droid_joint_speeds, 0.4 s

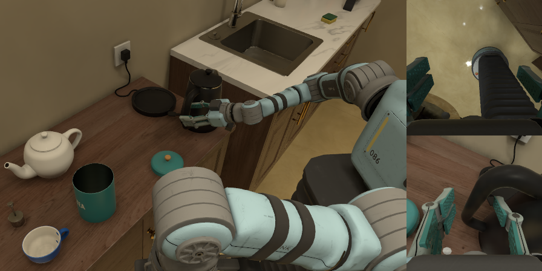R joints -23 53 110 -17 -53 66, 387 -529 974, 71 -55 -44, -47 -84 28, 59. L joints 102 0 12 0 -114 0, 551 212 1239, 0 0 -100, 0 -100 0, 120. Torso joints 442. Camera 600 368 1704, -22 -71 -67, -98 18 12

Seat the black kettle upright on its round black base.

[0.18, -0.11, -0.22, 0.04, 0.16, -0.16, 0.51, -0.01, 0.00, 0.03, 0.00, -0.02, 0.00, 0.00, 0.000]
